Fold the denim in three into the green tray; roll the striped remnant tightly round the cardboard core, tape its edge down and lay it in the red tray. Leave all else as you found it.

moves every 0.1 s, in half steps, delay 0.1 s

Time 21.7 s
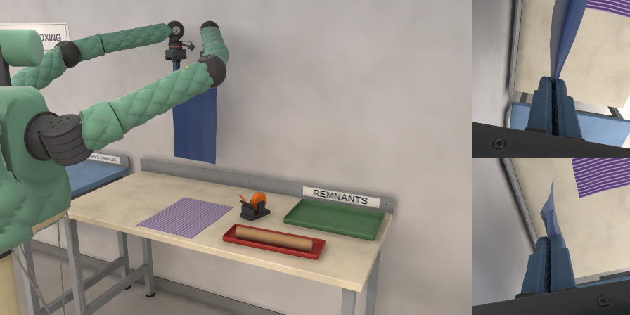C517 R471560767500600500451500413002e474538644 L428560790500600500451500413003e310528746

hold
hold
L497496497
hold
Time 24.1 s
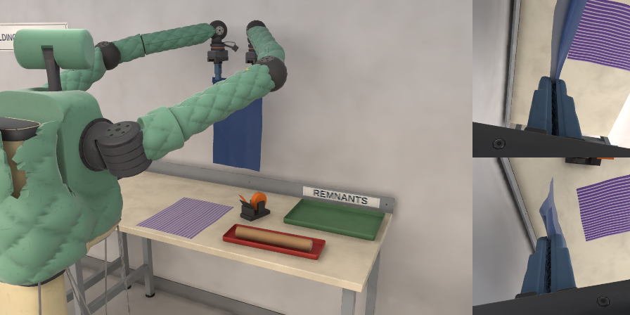C517 R527560736500600499451500413002e534538611 L485560759500600500451500413003e369528713

B500439499
B500440499
B500439499
B500437500
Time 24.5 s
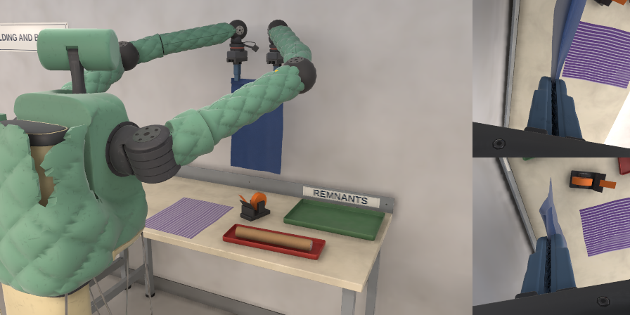C517 R550560723500600499451500413002e555538598 L507560746500600500451500413003e392528700

B500438500
B500439499
B501439499
B501441500
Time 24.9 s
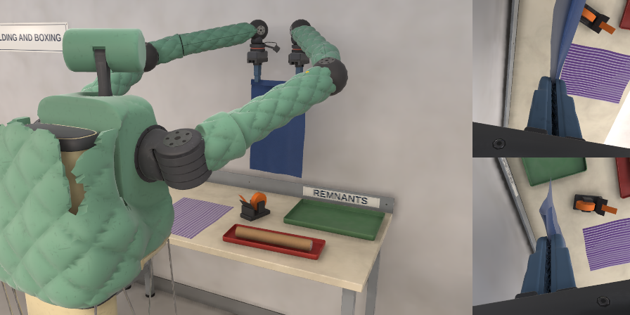C517 R569560712500600499451500413002e572538588 L527560736500600500451500413003e409528691

B500444499
B500444499
B500448500
B500449500
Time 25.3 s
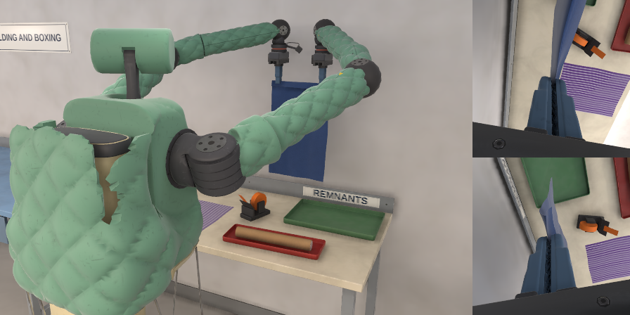C517 R593560699500600499451499413002e598538574 L551560722500600500451500413003e434528677

B500452500
B500453500
B500458499
B500461499
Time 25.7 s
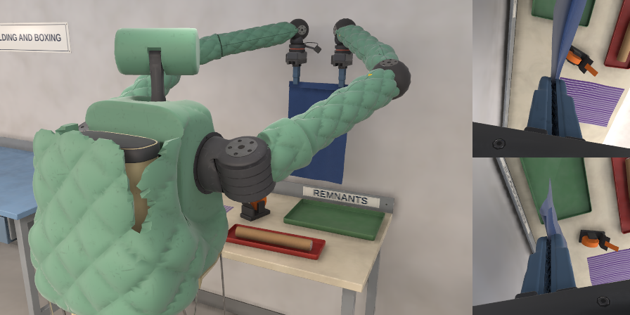C517 R611560689500600499451500413002e615538564 L568560712500600500451500413003e451528667

B500465500
B500468500
B500471500
B500475500
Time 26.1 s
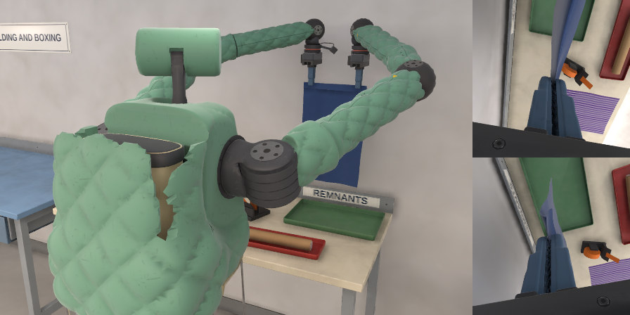C517 R623560681500600499451500413002e627537558 L581560705500600500451500413003e463528661

B500479500
B500483500
B500487500
B500491500
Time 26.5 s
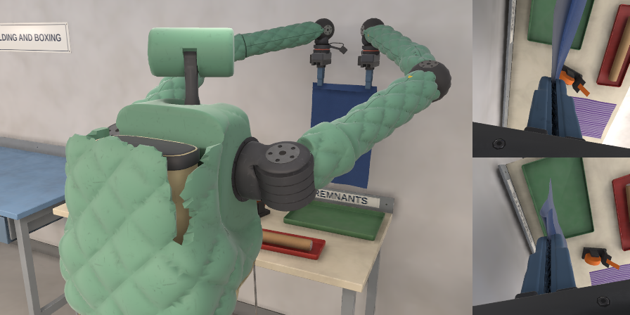C517 R630560677500600500451500413002e633538554 L588560701500600500451500413003e469528657

hold
hold
hold
L494498497
